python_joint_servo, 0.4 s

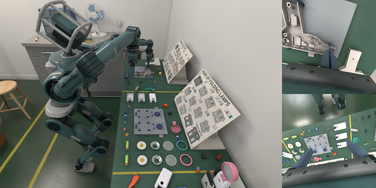R joints 136 26 -104 91 -49 97 -118, 406 -93 284, 0 0 -100, 0 100 0, 110. L joints 104 51 -113 57 104 -85 3, 553 462 52, 0 0 -100, 0 100 0, 3. Torso joints 263. Base. Camera 411 -849 695, 5 79 -61, 100 -3 4
right.servo_j([2.373, 0.453, -1.822, 1.581, -0.859, 1.697, -2.061])
right.gripper.move(0.110)
left.servo_j([1.815, 0.893, -1.971, 0.987, 1.817, -1.489, 0.054])
left.gripper.move(0.003)
torso.move(0.263)
base.move(0.000, 0.000, 0.000)

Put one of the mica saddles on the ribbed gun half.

right.servo_j([2.374, 0.453, -1.821, 1.579, -0.859, 1.699, -2.062])
left.servo_j([1.811, 0.887, -2.016, 0.987, 1.843, -1.447, 0.050])
left.gripper.move(0.004)
